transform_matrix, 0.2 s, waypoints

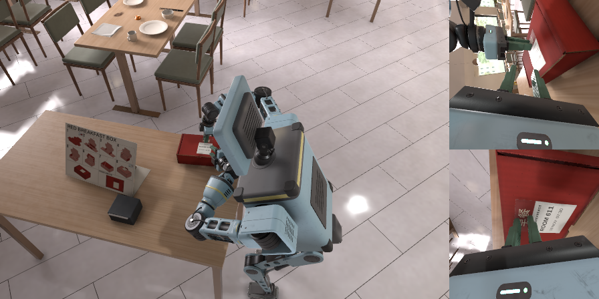R 471 -355 94, 15 7 -99, -43 90 0, 15. L 402 -240 142, 66 -70 -28, -2 36 -93, 32. Base. Camera 95 809 1410, 15 -64 -76, -98 -22 0
right matrix: -0.890 -0.432 0.145 0.471 -0.425 0.902 0.075 -0.355 -0.163 0.005 -0.987 0.094; gripper: 0.015
left matrix: -0.753 -0.022 0.657 0.402 -0.619 0.360 -0.698 -0.240 -0.221 -0.933 -0.284 0.142; gripper: 0.032
base: 0.000 0.000 0.000

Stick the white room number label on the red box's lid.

right matrix: -0.890 -0.433 0.144 0.471 -0.426 0.901 0.080 -0.355 -0.164 0.010 -0.986 0.091
left matrix: -0.755 -0.020 0.656 0.379 -0.617 0.361 -0.699 -0.219 -0.222 -0.932 -0.285 0.168; gripper: 0.040
